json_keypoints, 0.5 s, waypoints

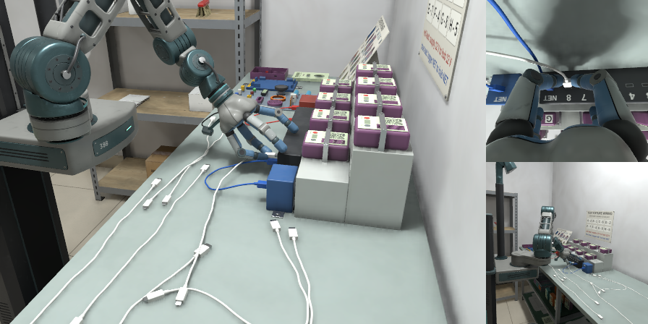R 536 127 852, 70 -3 -72, 54 67 50, 85, tips 0 -21 156, 21 0 157, 0 83 158, -87 0 158. Base. Camera 743 -795 1276, -26 86 -44, 96 28 -1
{"arm": {"points": [453.0, 130.3, 938.4, 507.8, 91.4, 825.9, 565.1, 162.3, 878.6], "thumb": [0.0, -21.2, 156.2], "index": [21.0, 0.0, 157.3], "middle": [0.0, 83.0, 157.8], "ring": [-87.0, 0.0, 157.6]}, "base": [0.0, 0.0, 0.000]}

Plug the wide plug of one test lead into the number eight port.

{"arm": {"points": [459.3, 130.8, 938.8, 518.3, 97.1, 830.1, 567.3, 157.6, 875.1], "thumb": [0.0, -13.7, 152.6], "index": [11.9, 0.0, 153.7], "middle": [0.0, 82.6, 158.0], "ring": [-87.4, 0.0, 157.5]}, "base": [0.3, 0.0, -0.001]}
